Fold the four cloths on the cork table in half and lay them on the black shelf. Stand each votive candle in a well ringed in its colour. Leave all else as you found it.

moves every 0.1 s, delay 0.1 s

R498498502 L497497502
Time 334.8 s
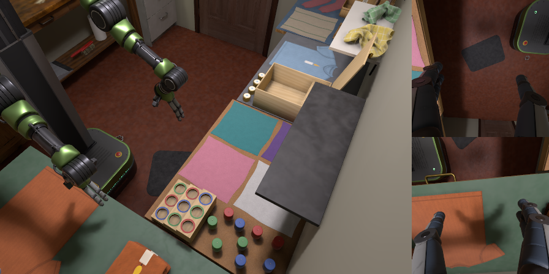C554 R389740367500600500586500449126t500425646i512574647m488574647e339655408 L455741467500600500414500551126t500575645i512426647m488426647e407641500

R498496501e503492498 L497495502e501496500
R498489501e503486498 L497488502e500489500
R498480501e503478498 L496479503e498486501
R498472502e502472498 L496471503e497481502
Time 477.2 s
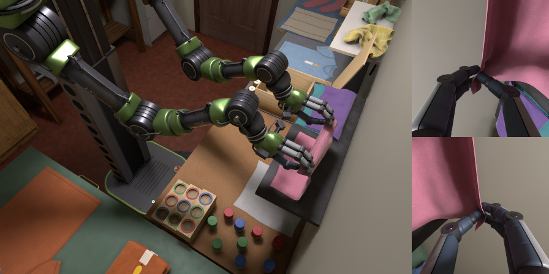C554 R567663347583523450520403488000t500499645i512508647m488507647e453673401 L591663387584523451480597512000t500502645i512491647m488492647e495673470

R517523491502500504500 L517523492502500504500
R516521492503500504500 L515521492502500504500
R514520493503500504500 L514520493502500503500
R512517494 L512517494502500503500
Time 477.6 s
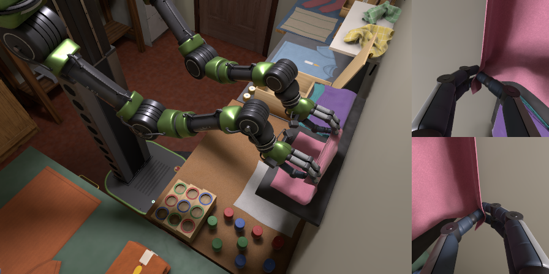C554 R573670343582528450524404486000t500499645i512508647m488507647e457669399 L597670383583528451476596514000t500502645i512491647m488492647e498669468

R510516496502500503500 L510515496
R508512497 L507512497501500502500
R506510498 L505510499
L503507500
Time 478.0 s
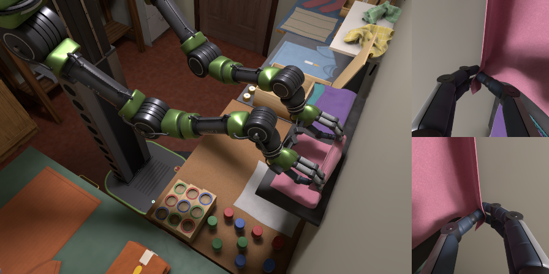C554 R576675341581531451527405484000t500499645i512508647m488508647e460665397 L600675381582531452473595516000t500502645i512491647m488492647e501665466

R502504501
hold
hold
hold
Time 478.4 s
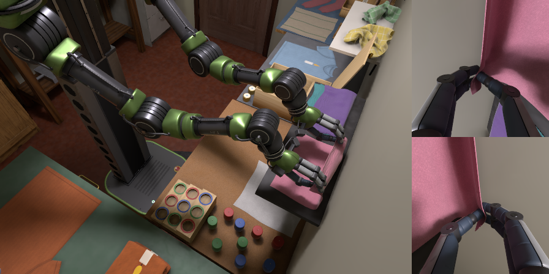C554 R577676341581532451527405484000t500499645i512508647m488508647e460664397 L601676381582532452473595516000t500502645i512491647m488492647e501664466

R498503503501500501500 L498503504501500501500
R497504504501500502500 L497504505501500502500
R494506506502500504500 L494505506502500504500
R492507508503500505500 L492506508503500505500
R489509510504500506500 L489507509504500506500
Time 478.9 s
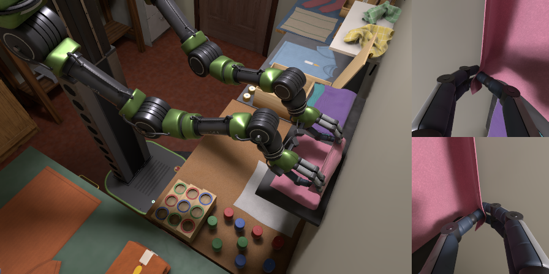C554 R576677341580535452530406482000t500499645i512508647m488508647e460664397 L600677381581534452470594518000t500502645i512491647m488492647e501665466

R488510511504500507500 L488509510504501507500
R487510511504500507500 L487509511504501508500
R486510512505500508500 L486510512504500508500
R486511512505500508500 L486510512504500508500
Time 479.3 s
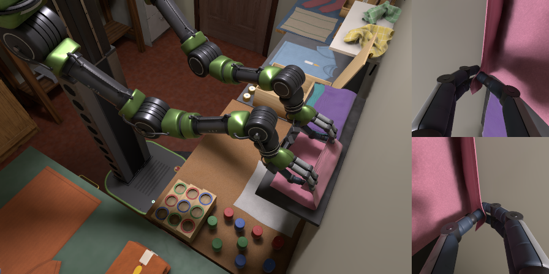C554 R572680344578542453536409478000t500499645i512508647m488508647e460665397 L596680384578543453463590522000t500502645i512491647m488491647e501665466

R485511512505500508500 L485511512505500507500
R485511512504500507500 L485511512505500507500
R484511512504500507500 L484511512505500507500
R483511512504500507500 L484511512504500508500
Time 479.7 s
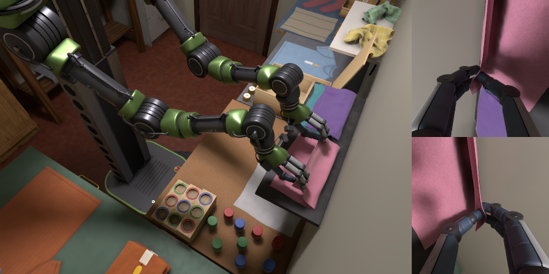C554 R567683347574551456544414474000t500499645i512508647m488508647e459666398 L591683387574551456456586527000t500502645i512491647m488491647e500667467

R483510512505500507500 L483510513504500508500
R483511512505500507500 L484511513504500507500
R484510512504500507500 L485510512504500506500
R486509510503500506500 L487509510503500505500
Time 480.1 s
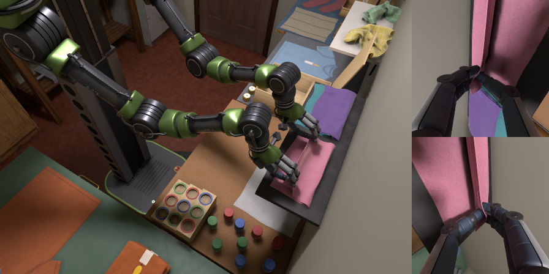C554 R562687351570559459550419469000t500499645i512508647m488508647e457668399 L586687391569559458449581530000t500502645i512491647m488491647e499668468

R490506508502500504500 L490507508502500504500
R494504505
R497502503 L497502504501500502500
hold
